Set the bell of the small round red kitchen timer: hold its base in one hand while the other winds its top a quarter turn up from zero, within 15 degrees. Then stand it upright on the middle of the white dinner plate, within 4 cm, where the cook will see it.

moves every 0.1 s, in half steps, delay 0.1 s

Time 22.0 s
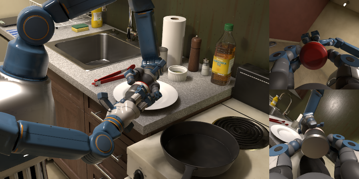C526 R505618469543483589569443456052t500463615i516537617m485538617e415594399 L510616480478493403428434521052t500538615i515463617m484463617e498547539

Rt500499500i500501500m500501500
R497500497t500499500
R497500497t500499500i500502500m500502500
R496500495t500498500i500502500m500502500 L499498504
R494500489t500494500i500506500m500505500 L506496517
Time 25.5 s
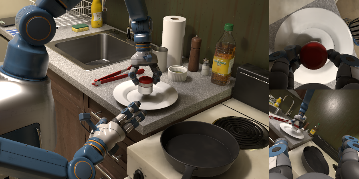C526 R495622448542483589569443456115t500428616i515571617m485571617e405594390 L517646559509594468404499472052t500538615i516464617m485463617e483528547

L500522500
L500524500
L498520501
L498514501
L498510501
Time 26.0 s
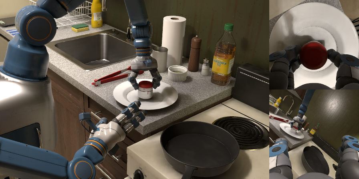C526 R495622448542483589569443456115t500428616i515571617m485571617e405594390 L517651559509594468404499472052t500538615i516464617m485463617e486533549

L500506500
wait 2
Lt500488497i498511497m502512497
L500498500t500501500i500501500m500501500
Li500499500m500499500
L500498500t500501500i500498500m500498500
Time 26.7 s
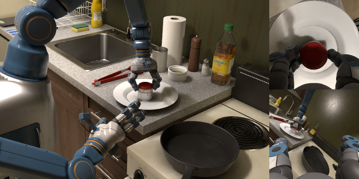C526 R495622448542482589569443456115t500428616i515571617m485571617e405594390 L517652559509594468404500472055t500540616i517463617m485463617e486533549

L498496501t500501500i499498500m500498500
L498492501t500502500i499497500m500497500
L500482500t500508500i499490500m500491500
L500470500t500515500i499484500m500486500
L499452503t500518500i499482500m500483500
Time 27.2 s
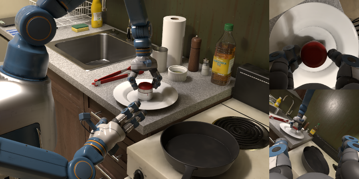C526 R495622448542482589569443456115t500428616i515571617m485571617e405594390 L517649559509594468404500472065t500545616i516458618m485457617e484530548

L498436507t500517500i499482500m500481500
L495424512t500518500i500481500m500481500
L494420514t500512500i500485499m500485499
L494430514
L496448514500500500500t500504499
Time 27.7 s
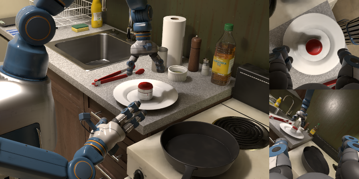C526 R495622448542482589569443456115t500428616i515571617m485571617e405594390 L516632561509594468404500472111t500567616i515433618m485433618e478520544

L499472509m500498500
Li500499500
Lt500501500
L500500500
hold
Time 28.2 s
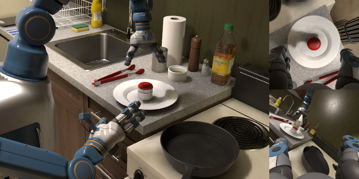C526 R495622448542482589569443456115t500428616i515571617m485571617e405594390 L516625563509595469404500472115t500572615i515429617m485429617e474517543

hold
hold
hold
hold
hold
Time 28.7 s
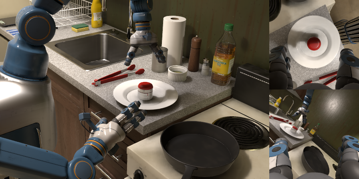C526 R495622448542482589569443456115t500428616i515571617m485571617e405594390 L516625563509594468404500472115t500572616i515429617m485429617e474517543

done
